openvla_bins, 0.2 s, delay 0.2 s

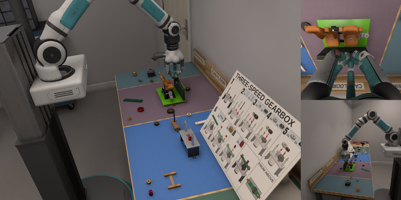R 129 -129 1352, 11 85 51, 69 -43 57, 2, tips 0 -10 143, 7 -3 144, 5 7 144, -5 8 144, -7 -2 143. Base. Camera 709, -11 -85 -52

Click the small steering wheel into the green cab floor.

128 122 125 128 128 128 20 128 128 128 128 128 127 128 128 128 128 128 128 128 128 128 128 128 128
